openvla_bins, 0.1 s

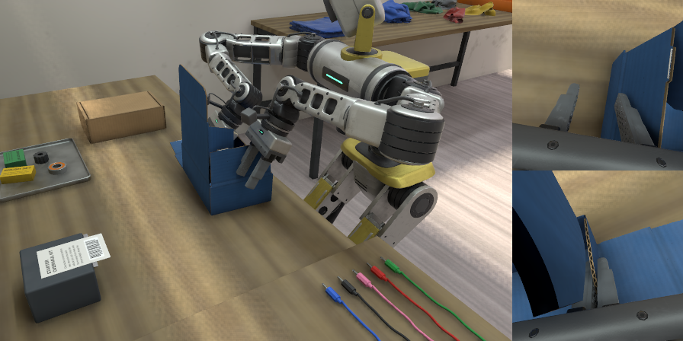R -156 -42 1184, -64 74 21, -31 -50 81, 3. L -20 13 954, -47 83 30, -38 -50 78, 45. Base. Camera 607, 1 -86 -51

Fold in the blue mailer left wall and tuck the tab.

128 128 128 128 128 128 0 128 128 128 128 128 128 107 128 128 128
